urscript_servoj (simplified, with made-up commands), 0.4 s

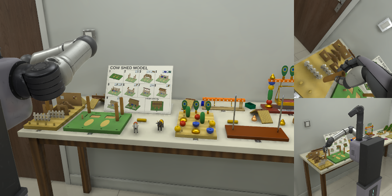R joints 106 9 76 105 -115 -80 101, 457 124 953, 1 1 -100, 100 0 1, 10, tips 13 27 104, 20 49 105, 5 51 105, -9 36 47. Torso joints 751. Base. Camera -568 -608 1296, 93 19 -32, 19 -98 -3
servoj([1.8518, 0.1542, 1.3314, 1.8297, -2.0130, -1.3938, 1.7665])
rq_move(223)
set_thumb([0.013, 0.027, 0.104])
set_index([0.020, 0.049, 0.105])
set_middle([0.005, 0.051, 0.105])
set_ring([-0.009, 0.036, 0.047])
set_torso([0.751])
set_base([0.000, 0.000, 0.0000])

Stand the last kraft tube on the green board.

servoj([1.8836, 0.5143, 1.2424, 1.9615, -2.0772, -1.2493, 1.5887])
rq_move(255)
set_thumb([0.014, 0.041, 0.100])
set_index([0.019, 0.043, 0.103])
set_middle([0.004, 0.043, 0.102])
